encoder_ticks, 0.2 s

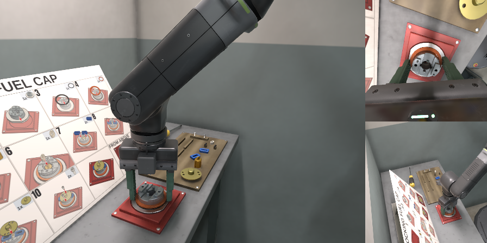R joints -23 51 83 0 46 81, 573 148 22, 0 0 -100, -84 -54 0, 67. Torso joints 469. Base. Camera 295 455 344, 51 -78 -35, -83 -56 2
1784,2629,2988,2045,2577,2964,67,469,0,0,2048

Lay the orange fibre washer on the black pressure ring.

1784,2630,2988,2045,2574,2964,82,469,0,0,2048
